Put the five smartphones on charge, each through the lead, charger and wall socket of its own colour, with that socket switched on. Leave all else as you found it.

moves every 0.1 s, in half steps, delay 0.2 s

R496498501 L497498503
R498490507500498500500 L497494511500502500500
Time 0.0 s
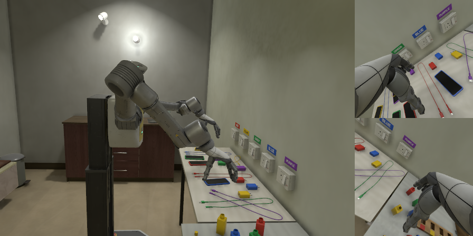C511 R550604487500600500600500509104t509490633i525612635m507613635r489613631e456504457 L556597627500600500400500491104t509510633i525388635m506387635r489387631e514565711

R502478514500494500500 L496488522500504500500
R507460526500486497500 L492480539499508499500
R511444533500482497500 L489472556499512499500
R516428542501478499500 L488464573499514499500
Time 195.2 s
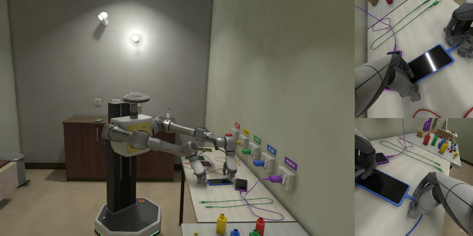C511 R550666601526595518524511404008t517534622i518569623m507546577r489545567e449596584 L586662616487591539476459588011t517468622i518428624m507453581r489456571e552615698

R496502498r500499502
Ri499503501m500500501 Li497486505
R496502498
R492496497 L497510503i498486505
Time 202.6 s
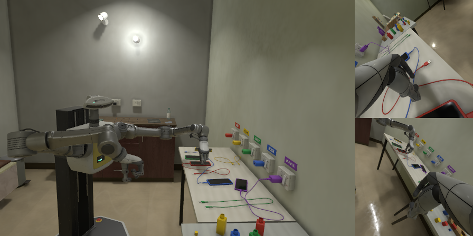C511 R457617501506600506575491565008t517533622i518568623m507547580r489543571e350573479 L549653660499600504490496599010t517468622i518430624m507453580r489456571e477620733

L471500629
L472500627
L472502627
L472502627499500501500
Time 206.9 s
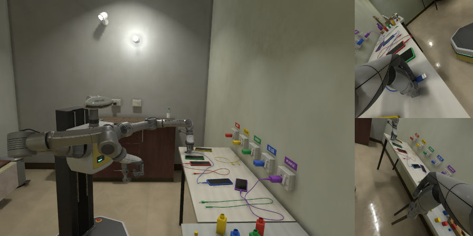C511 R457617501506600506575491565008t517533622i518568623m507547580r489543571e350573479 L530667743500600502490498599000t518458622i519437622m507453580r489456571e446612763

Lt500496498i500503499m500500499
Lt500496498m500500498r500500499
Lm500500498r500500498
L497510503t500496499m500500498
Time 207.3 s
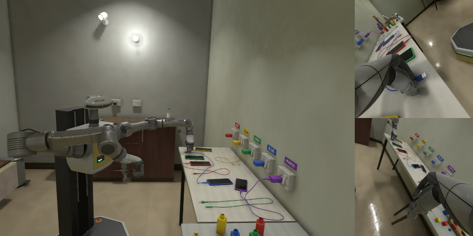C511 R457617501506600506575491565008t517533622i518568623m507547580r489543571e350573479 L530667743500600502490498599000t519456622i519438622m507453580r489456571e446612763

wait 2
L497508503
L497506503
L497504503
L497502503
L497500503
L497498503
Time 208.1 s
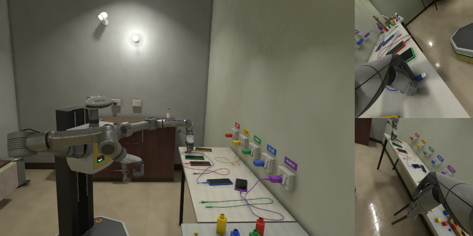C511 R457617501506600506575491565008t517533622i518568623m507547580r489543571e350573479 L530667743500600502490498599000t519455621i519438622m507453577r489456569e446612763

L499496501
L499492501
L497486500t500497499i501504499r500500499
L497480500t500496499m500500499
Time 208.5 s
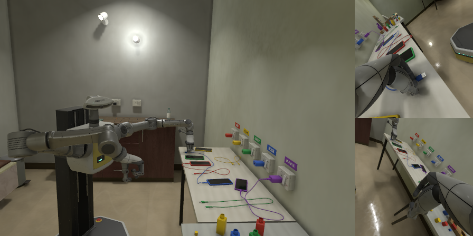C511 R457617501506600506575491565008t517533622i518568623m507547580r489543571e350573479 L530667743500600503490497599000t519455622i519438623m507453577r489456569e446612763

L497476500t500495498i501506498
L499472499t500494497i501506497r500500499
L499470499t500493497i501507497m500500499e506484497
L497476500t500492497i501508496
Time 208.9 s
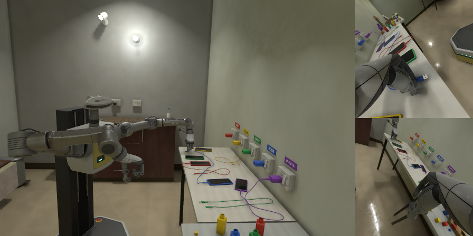C511 R457617501506600506575491565008t517533622i518568623m507547580r489543571e350573479 L530663744500600503490497599000t519455622i519439623m507453577r489456568e445610763

Lt500491496r500499499
Lt501490496i502509496m500500499
Lt501489495i502510495
Lt501488495i502511495r500500499
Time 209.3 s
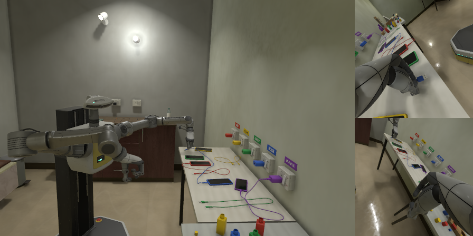C511 R457617501506600506575491565008t517533622i518568623m507547580r489543571e350573479 L530659743500600503490497599000t519455622i519439623m507453576r489456567e445607763

Lt501488495i502512494m500500499
Lt501487494
Lt501486494i502513493
Lt501486493i502514492
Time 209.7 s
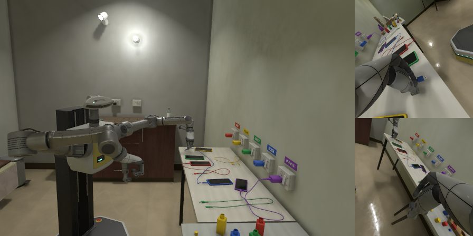C511 R457617501506600506575491565008t517533622i518568623m507547580r489543571e350573479 L530659743500600503490497599000t519455622i520439623m507453574r489456566e445607763

L497494497t501485493i502515492m500499499r500500499
L499478496501494501500t501484492i502515491
L500458494501482504500t502483492i503516491
L505442488501462507500t502483491i502517490
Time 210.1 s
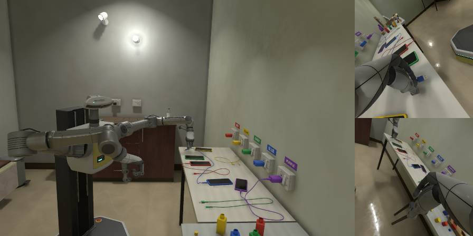C511 R457617501506600506575491565008t517533622i518568623m507547580r489543571e350573479 L530659743500600503490497599000t519455623i519439623m507453574r489456565e445607763

L509434481502442511500t502482491m500500499
L516434472501430513500t502481490i503518489r500499499
L520438463496428514500t502481490i502519488
L525446453496428514500t503480490
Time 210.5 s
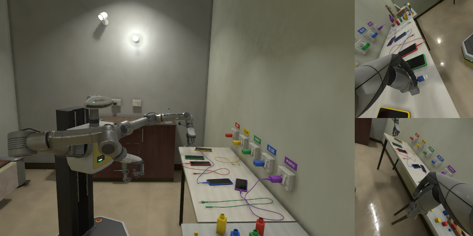C511 R457617501506600506575491565008t517533622i518568623m507547580r489543571e350573479 L532647740492600503459494591000t519454622i522439623m507452573r489456565e442598765

L530454446494426514500t503479489i503520487m500500499
L533460444491426511500t503478488
L531466442490426509500t503478488i505521487r500500499
L531472439490426509500t503477487i505521486
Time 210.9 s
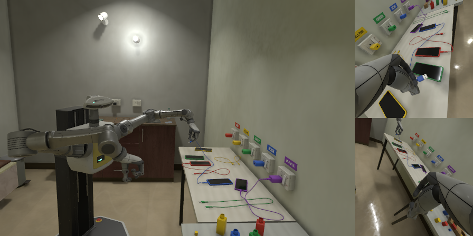C511 R457617501506600506575491565008t517533622i518568623m507547580r489543571e350573479 L538636730482598492419489557000t519455623i519439623m507452572r489455564e442594764

L532476436488428508500t503476487i505522486m500500499
L532478436486428505500t503475486i505522485
L530480438484426503500t503475485i505523484
L530480438484426503500t503474485i505524484r500500499
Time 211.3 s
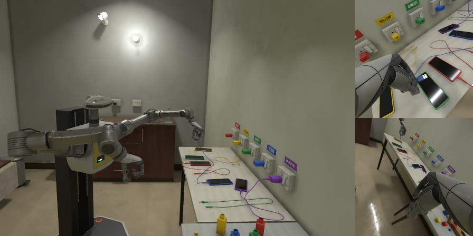C511 R457617501506600506575491565008t517533622i518568623m507547580r489543571e350573479 L545630716484595475402485509000t519454623i519439623m507452571r489455563e447595761

L529482436484426501500t503474484i505524483
L527480435485426498500t504473484i506525483m500500499
L527480435483426496500t504473484i506526482e556522458
L527480435485426495500t504472483
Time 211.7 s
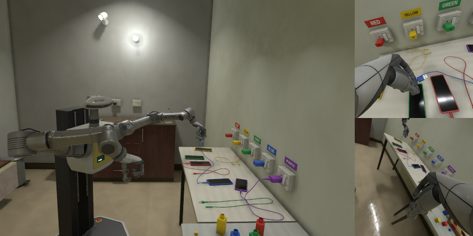C511 R457617501506600506575491565008t517533622i518568623m507547580r489543571e350573479 L553627703500592460411482459000t519454623i519439623m507452571r489455562e455600756

L526480433486426494500t504471482i506526481r500499499
L526478431486426491500t504470481i506527480
L526478433488430489500t504470481m500499499
L521480443491440490500t504469481i506528479
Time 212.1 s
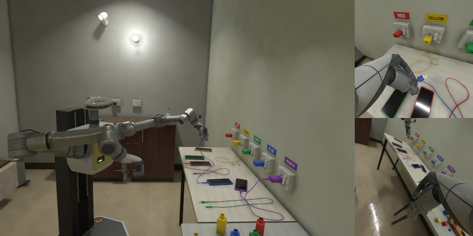C511 R457617501506600506575491565008t517533622i518568623m507547580r489543571e350574479 L560622689527586457444478420000t519454623i519440623m507452570r489454562e470604743

L516482456495452491500t505469480i507529478
L507488475497472494500t505468479i507529477r500500499
Lt505468479m500500499
L498500504500498500500t505467478i507530476
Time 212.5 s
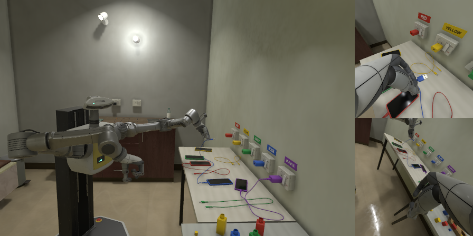C511 R457617501506600506575491565008t517533622i518568623m507547580r489543571e350574479 L565618678549581468477476406000t519454623i519439623m507451569r489454561e480607729

Lt505467478
Lt505467478
Lt505467478
Lt505467478 B500499500
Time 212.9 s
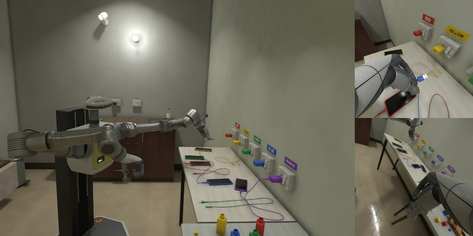C511 R457617501506600506575491565008t517533622i518568623m507547580r489543571e350574479 L566618678550581469479476405000t519454623i519439623m507451568r489454560e480607729

Lt505467478 B502496502
Lt505467478 B506490505
Lt505467478 B510482508
Lt505467478 B513475511
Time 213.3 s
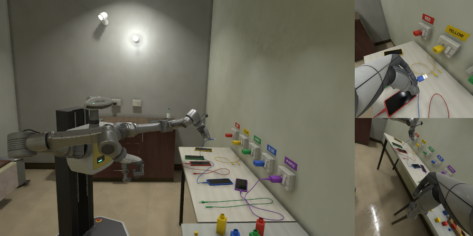C511 R457617500506600506575491566008t517533622i518568623m507547580r489543571e351574477 L565618677550581469480476405000t519454623i519439623m507451568r489454560e480607727

Lt505467478 B516470514
Lt505467478 B519464517
Lt505468478 B522458519
Lt505468478 B525453521
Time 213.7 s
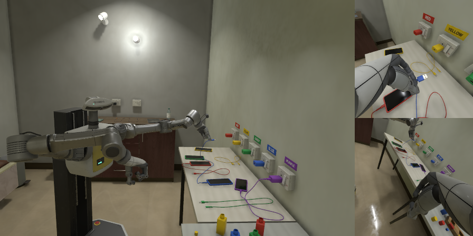C511 R464617491506600506573491568008t517533622i518568623m507547580r489543571e360574463 L566618672551581471483476404000t519454623i519439623m507451568r489454560e479607718

Lt505467478 B528449523
Lt505467478 B530445525
Lt505467478 B532442527
Lt505467478 B534440528
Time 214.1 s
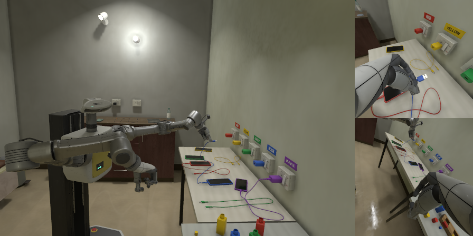C511 R477617475506600507568491573008t517533622i518568623m507547580r489543571e376574439 L567618663553581474489476404000t519454623i519439623m507451568r489454560e477607702

Lt505467478 B535438529
Lt505467478 B535436529
Lt505467478 B535435529
Lt505467478 B535436529
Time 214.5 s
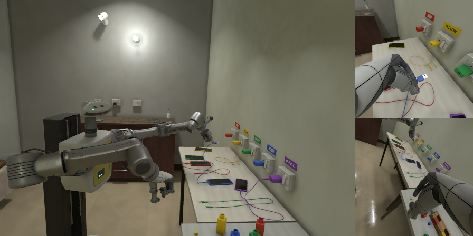C511 R496617457505600507562491578008t517533622i518568623m507547580r489543571e398574412 L570618651555581479497476403000t519454623i519439623m507451568r489454560e476607683

Lt505467478 B535437529
Lt505468478 B534438529
Lt505468478 B533441527
Lt505467478 B531444526
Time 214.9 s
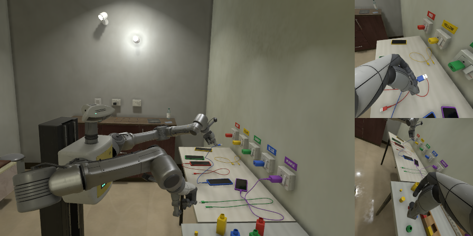C511 R516617439504600508555491583008t517533622i518568623m507547580r489543571e422574386 L573618638556581483506476403000t519454623i519439623m507451568r489454560e477607662

Lt505467478 B529448524
Lt505467478 B526452522
Lt505468478 B523457519
Lt505468478 B520462517
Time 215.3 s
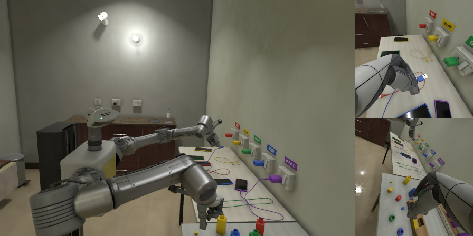C511 R536617425504600508548491587008t517533622i518568623m507547580r489543571e445574366 L577618628557581488513476404000t519454623i519439623m507451568r489454560e480607646

Lt505467478 B518467515
Lt505467478 B514473513
Lt505467478 B511480509
Lt505468478 B507487506
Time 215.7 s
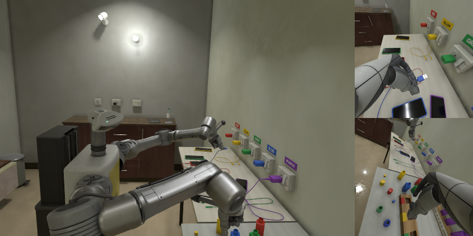C511 R549617416503600508544491589008t517533622i518568623m507547580r489543571e460574354 L580618622558581491518476404000t519454623i519439623m507451568r489454560e482607635

Lt505468478 B503494503
Lt505467478
Lt505467478
Lt505468478
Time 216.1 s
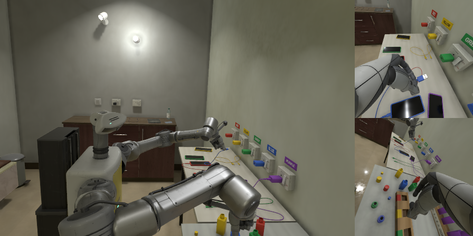C511 R553617414503600508542491590008t517533622i518568623m507547580r489543571e463574351 L581618620558581492519476405000t519454623i519439623m507451568r489454560e482607633

Lt505468478
Lt505468478
Lt505467478
Lt505467478
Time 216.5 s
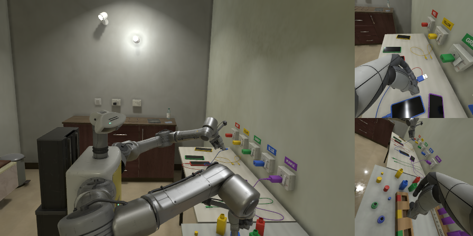C511 R553617414503600508542491590008t517533622i518568623m507547580r489543571e463574351 L581618620558581491519476405000t519454623i519439623m507451568r489454560e482607633

Lt505468478
Lt505468478
Lt505468478
L502500496t505467478
L515506487t505467478
L531514472t505468478
L552524456t505468478
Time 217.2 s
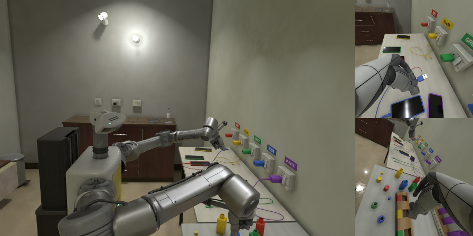C511 R553617415503600508542491590008t517533622i518568623m507547580r489543571e463574351 L582619619558581491519476405000t519454623i519439623m507451568r489454560e484607632

L566530445t505468478
L573534437t505468478
L574534436t505468478
L571532438499502499500t505468478e560508429
